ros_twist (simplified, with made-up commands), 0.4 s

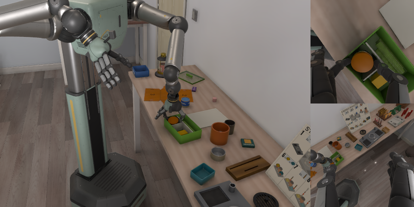R 462 -377 495, 65 20 -73, 24 -97 -5, 126, tips 0 -75 145, 23 74 147, 0 74 147, -23 74 147. L 481 47 62, -6 24 -97, 98 17 -2, 56, tips 0 38 145, 23 -92 138, 0 -36 146, -23 -91 138. Base. Camera 1017 -1110 903, -42 75 -51, 87 50 1

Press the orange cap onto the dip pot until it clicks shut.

right_twist: {linear: {x: 0.000, y: 0.000, z: 0.000}, angular: {x: 0.00, y: 0.00, z: 0.00}}
right_gripper: {position: 0.126}
right_thumb: {thumb_x: 0.000, thumb_y: 0.000, thumb_z: 0.000}
right_index: {index_x: 0.000, index_y: 0.000, index_z: 0.000}
right_middle: {middle_x: 0.000, middle_y: 0.000, middle_z: 0.000}
right_ring: {ring_x: 0.000, ring_y: 0.000, ring_z: 0.000}
left_twist: {linear: {x: 0.001, y: -0.001, z: 0.037}, angular: {x: 0.00, y: 0.00, z: 0.00}}
left_gripper: {position: 0.061}
left_thumb: {thumb_x: 0.000, thumb_y: 0.003, thumb_z: 0.000}
left_index: {index_x: 0.000, index_y: -0.003, index_z: -0.002}
left_middle: {middle_x: 0.000, middle_y: -0.003, middle_z: 0.000}
left_ring: {ring_x: 0.000, ring_y: -0.004, ring_z: -0.001}
cmd_vel: {linear: {x: 0.000, y: 0.000}, angular: {z: 0.000}}
